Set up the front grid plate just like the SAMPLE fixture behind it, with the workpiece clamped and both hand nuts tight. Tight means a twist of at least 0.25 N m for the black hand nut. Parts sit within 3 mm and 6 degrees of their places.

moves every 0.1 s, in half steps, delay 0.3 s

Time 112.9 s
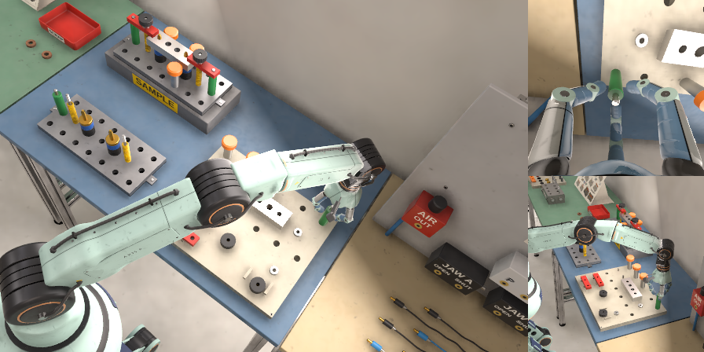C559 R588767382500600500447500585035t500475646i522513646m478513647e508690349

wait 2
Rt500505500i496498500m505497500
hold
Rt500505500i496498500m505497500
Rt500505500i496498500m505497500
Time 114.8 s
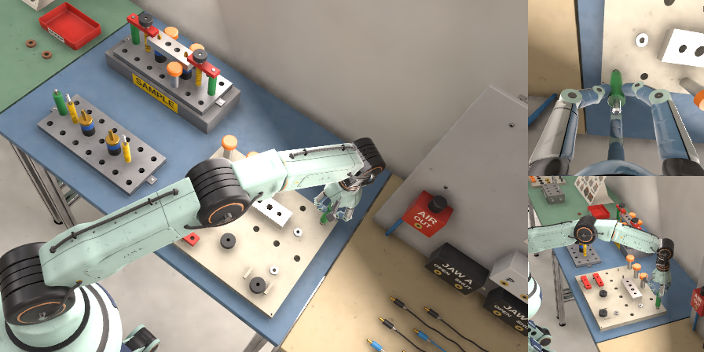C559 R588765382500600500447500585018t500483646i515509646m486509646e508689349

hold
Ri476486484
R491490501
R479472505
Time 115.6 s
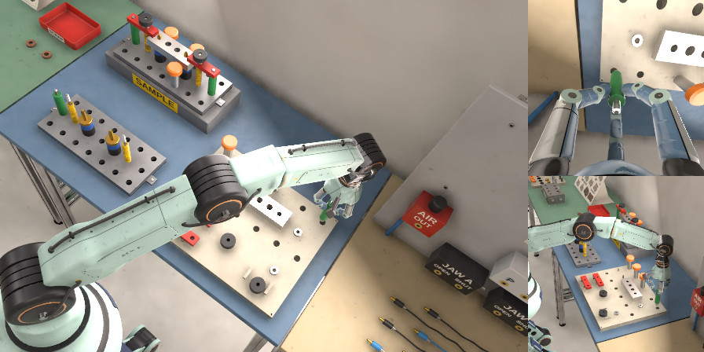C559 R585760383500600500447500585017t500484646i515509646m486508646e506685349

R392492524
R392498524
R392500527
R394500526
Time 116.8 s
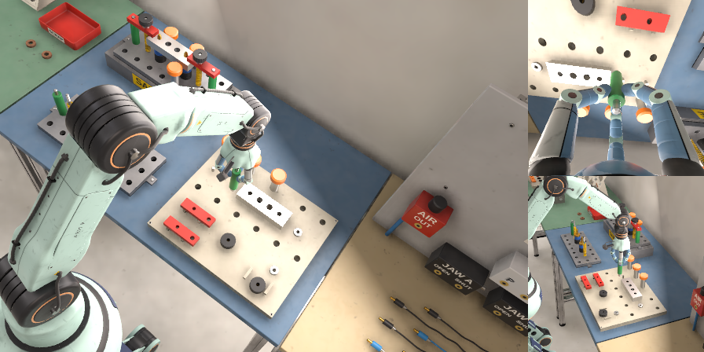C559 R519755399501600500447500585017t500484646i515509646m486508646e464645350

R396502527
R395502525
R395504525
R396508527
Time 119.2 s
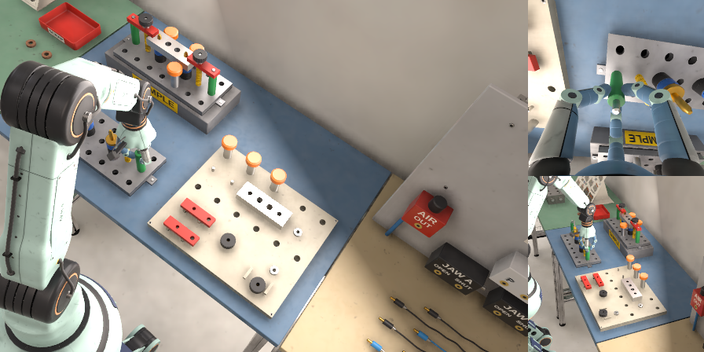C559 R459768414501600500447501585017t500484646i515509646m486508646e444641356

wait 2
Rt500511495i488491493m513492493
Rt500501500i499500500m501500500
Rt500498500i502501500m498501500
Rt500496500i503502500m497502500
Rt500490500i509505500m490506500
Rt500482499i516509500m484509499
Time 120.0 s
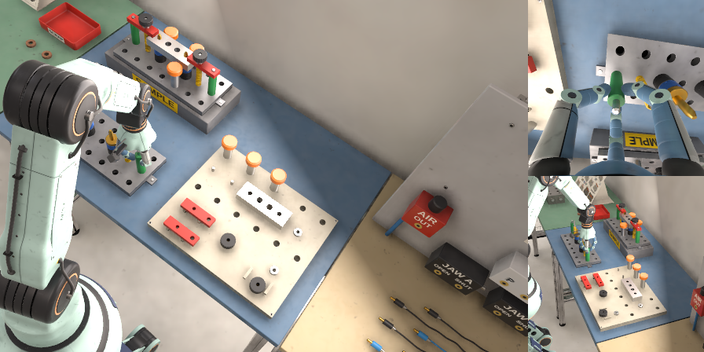C559 R459769414501600500447500585019t500483646i516509646m485509647e444642357

Rt500487500i511507501m487507500
Rm493504500
hold
hold
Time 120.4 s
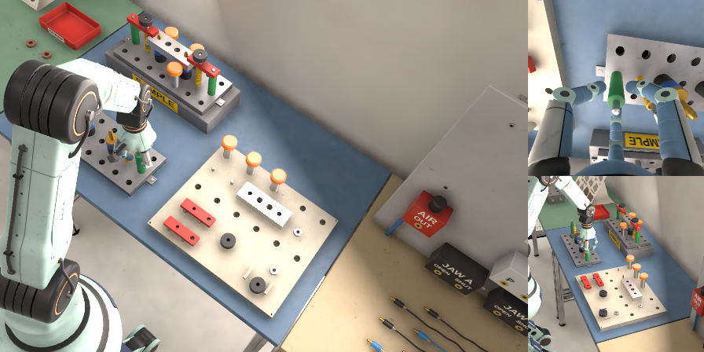C559 R459770414501600500447500585040t500471646i525514646m476514647e444642357

R500488500
R501464502
R510440503
R523420505
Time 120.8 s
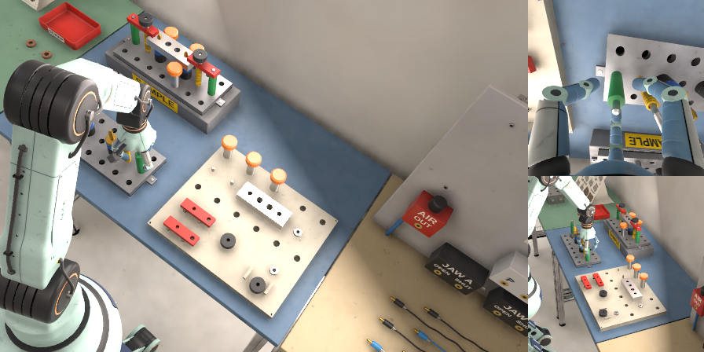C559 R459770414501600500447500585054t500465646i530518647m470518646e444642357

R542414512500502500500
R563422519500504500500
R578440523500506500500
R587454527500506500500
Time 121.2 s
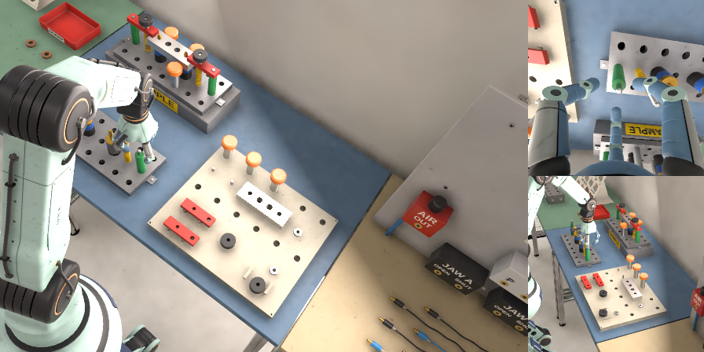C559 R461758414501600500447500585054t500465646i530518647m470518646e443638350

R594466529498506501500
R598478529498506501500
R600490530499506498500
R600500530500506497500
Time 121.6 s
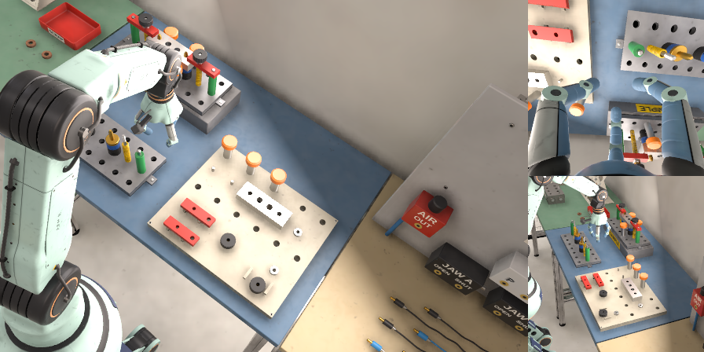C559 R474745418501600501450500587054t500465646i530518647m470518646e446638349

R600516530502508499500
R594534529500506500500
R576556525500504500500
R558578520502504499500
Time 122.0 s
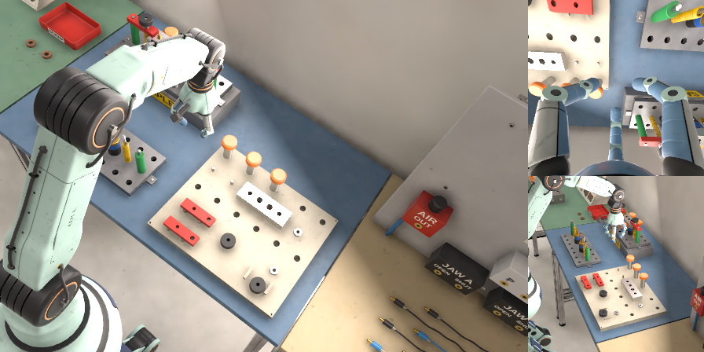C559 R498741426500600500454500589054t500465646i530518647m470518646e456645357

R538584512
R519578506500502497500
R507562503
R500546500
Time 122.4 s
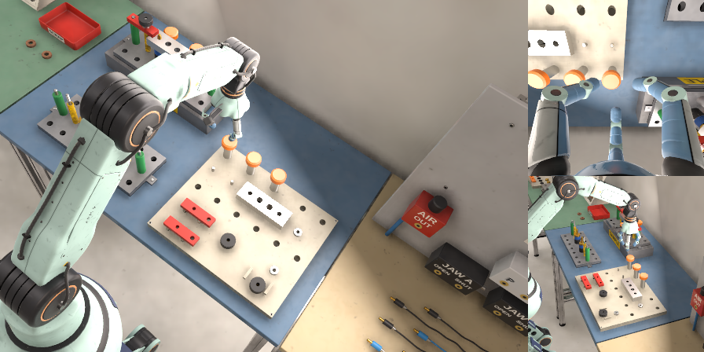C559 R516752431499600500458500591054t500465646i530518647m470518646e467657366

R500532500
R498524501
R498514501
hold
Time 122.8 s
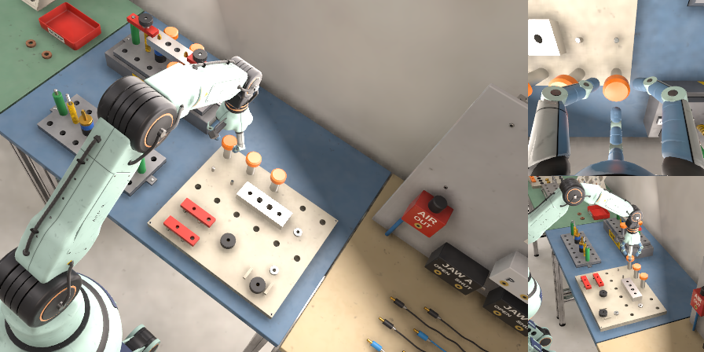C559 R518766431500600500458500591054t500465646i530518647m470518646e471663370

hold
hold
Rt500505500i495497500m504498500
hold
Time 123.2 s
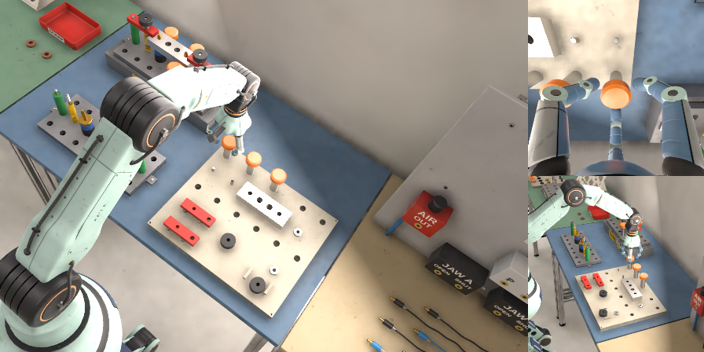C559 R518769431500600500458500591054t500465646i530518647m470518646e472664371

Rt500505500i495497500m504497500
Rt500505500i495497500m504497500
Rt500505500i495497500m504498500
Rt500499500i499499500m504498500
Rt500501500i498498499m501499500
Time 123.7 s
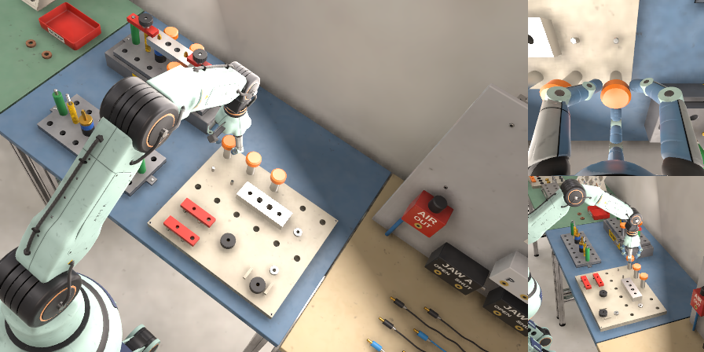C559 R518769431500600500458500591045t500470646i526515647m473516646e472664371

Rt500510497i488492495m511494496
R500498500t500519493i478487489m520489490
R500492500t500517493
R500484500m518489491
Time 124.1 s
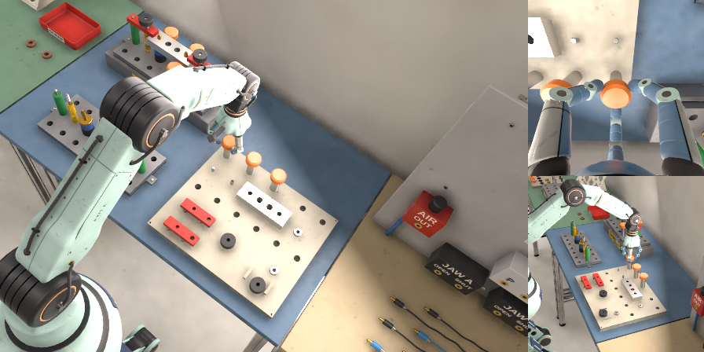C559 R518769431500600500458500591041t500471647i524514647m475514647e472664371

R500474500t500515494i480488490
R499472498
R500476500t500517493i478487489m520488490
R500484500t500519491i475485486m523486487
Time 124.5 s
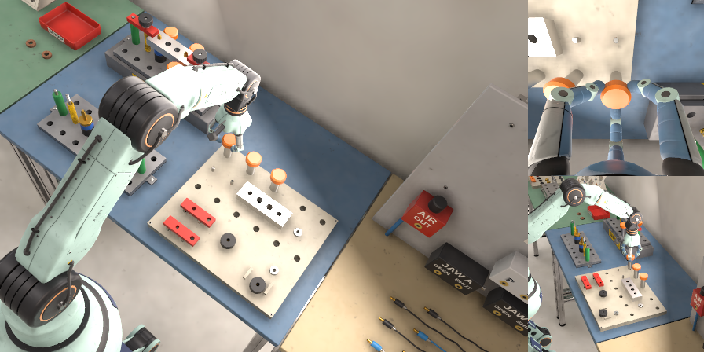C559 R518767432500600500458500591038t500473646i523514647m477514646e471663371

Rt500521490i473484484m525485485
hold
Rm525485486
hold
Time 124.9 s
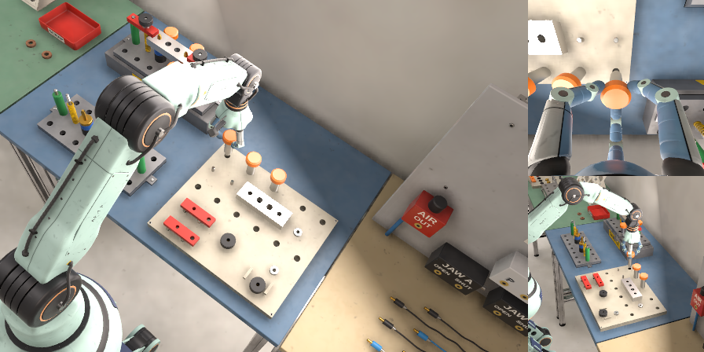C559 R518763431500600500458500591037t500473646i523514647m477513646e470661369

R490494502
R470486506
R442480511500502500500
R417482517500504500500
R400488521500504500500
R400492521500504500500
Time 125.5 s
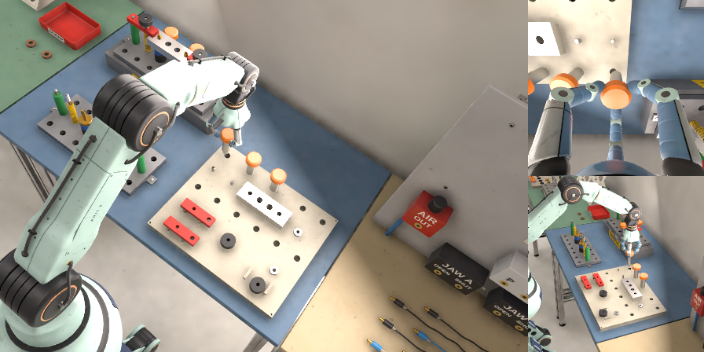C559 R515762432500600500459500591037t500474646i523514646m477513646e469660369

R398494523501504502500
R396496522500504503500
R396498522500504500500
R397498524500504500500
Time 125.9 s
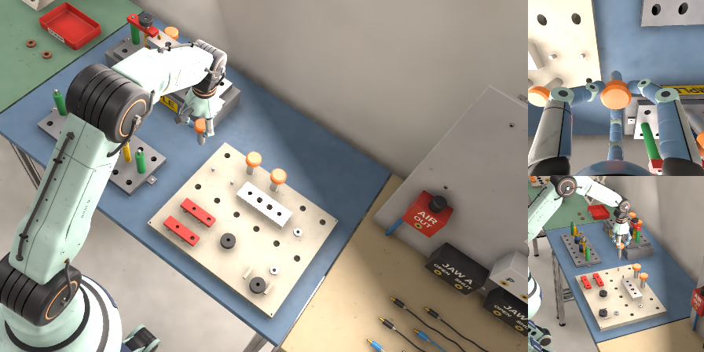C559 R498759436501600500461500592037t500474646i523514646m477513646e459654369

R394498523501504502500
R397496524500504503500
R396498522500504503500
R398498523500504500500
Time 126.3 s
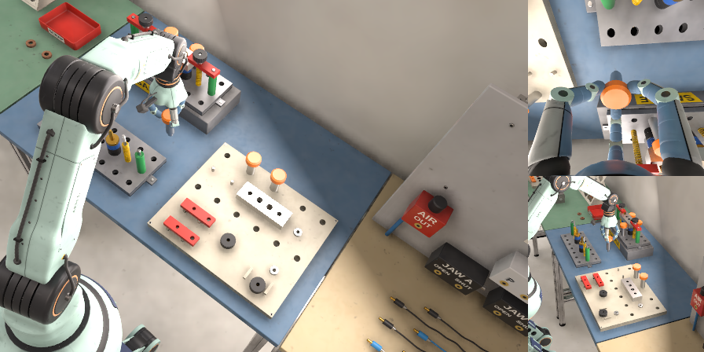C559 R473758442501600500464500593037t500474646i523514646m477513646e450651370

R397500524500504500500
R397504524501504502500
R405508521501504502500
R415512518501504502500
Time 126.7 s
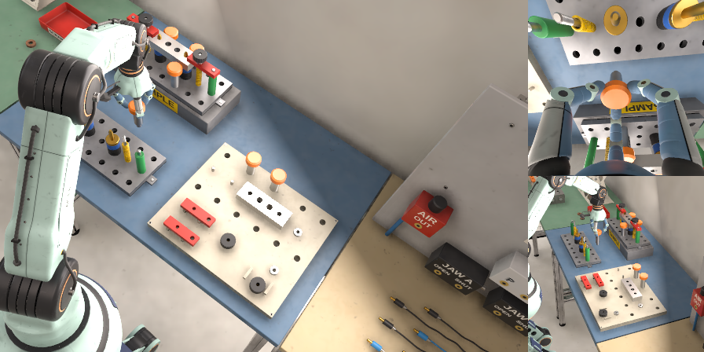C559 R453758446500600500467500594037t500474646i523514646m477513646e441651372

R440516513
R464520508
R486516505
hold
